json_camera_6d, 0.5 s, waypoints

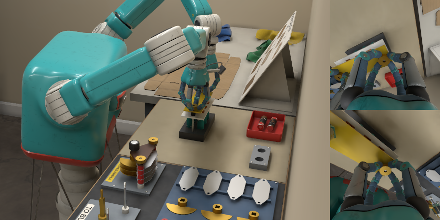R 88 -15 1478, -3 90 43, -41 38 -83, 22, tips 0 -17 123, 18 0 123, 0 19 123, -17 0 123. L 130 -72 1596, -2 90 44, -4 -44 90, 23, tips 0 16 124, 19 0 123, 0 -21 123, -18 0 124. Base. Camera 1536, 1 -90 -43
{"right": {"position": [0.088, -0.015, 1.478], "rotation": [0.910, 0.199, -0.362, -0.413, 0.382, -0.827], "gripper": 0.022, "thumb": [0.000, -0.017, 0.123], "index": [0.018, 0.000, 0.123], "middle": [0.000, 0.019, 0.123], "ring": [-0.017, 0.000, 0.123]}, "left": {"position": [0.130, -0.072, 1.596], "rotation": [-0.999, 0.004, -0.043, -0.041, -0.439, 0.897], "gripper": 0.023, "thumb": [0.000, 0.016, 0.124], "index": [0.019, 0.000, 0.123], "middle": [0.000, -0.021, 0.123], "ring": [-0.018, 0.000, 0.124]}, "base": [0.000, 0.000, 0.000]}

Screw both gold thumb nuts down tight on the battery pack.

{"right": {"position": [0.089, -0.015, 1.477], "rotation": [0.159, 0.429, -0.889, -0.987, 0.048, -0.153], "gripper": 0.005, "thumb": [0.000, -0.004, 0.116], "index": [-0.002, 0.000, 0.112], "middle": [0.000, -0.002, 0.112], "ring": [0.002, 0.000, 0.112]}, "left": {"position": [0.131, -0.071, 1.595], "rotation": [-0.585, -0.363, 0.725, 0.811, -0.245, 0.532], "gripper": 0.006, "thumb": [0.000, 0.007, 0.119], "index": [0.001, 0.000, 0.116], "middle": [0.000, -0.003, 0.115], "ring": [-0.002, 0.000, 0.116]}, "base": [0.000, 0.000, 0.000]}
